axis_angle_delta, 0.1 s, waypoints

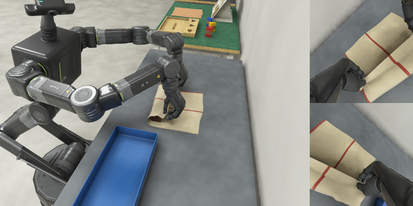R 607 -105 52, -43 0 -90, 90 -2 -43, 1, tips 15 38 124, 21 53 126, 4 54 126, -12 51 122, -29 54 110. L 587 116 43, -43 1 -90, -90 2 43, 0, tips 14 -39 125, 21 -54 126, 4 -54 125, -13 -52 122, -29 -54 110. Base. Camera 723 -878 690, -17 78 -60, 97 24 3

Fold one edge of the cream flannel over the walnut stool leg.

right position: 0.6 -0.1 0.0; rotation: -0.32 -0.59 0.74 0.6; gripper: 3.6; thumb: 0.0 -1.7 0.1; index: 0.0 1.9 0.1; middle: 0.0 1.7 0.0; ring: 0.0 1.8 0.0; little: 0.2 2.0 0.0
left position: 0.6 -0.1 0.0; rotation: -0.06 -0.98 -0.21 0.8; gripper: 3.7; thumb: 0.1 1.8 -0.1; index: 0.0 -2.0 -0.1; middle: 0.0 -1.7 -0.1; ring: 0.1 -1.8 0.0; little: 0.1 -2.0 0.0
base: 0.0 0.0 0.0
